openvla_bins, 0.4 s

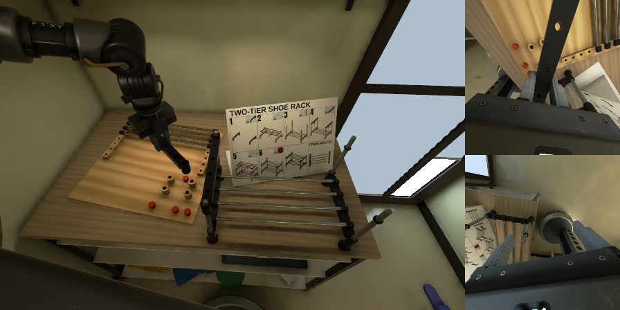R 482 85 337, 0 65 76, 34 71 -61, 110. L -213 -34 627, 0 65 76, 73 -52 45, 25. Head 13 49. Camera 705, 0 -65 -76

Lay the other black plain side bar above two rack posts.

128 128 128 128 128 128 255 193 103 103 128 128 128 0 128 128
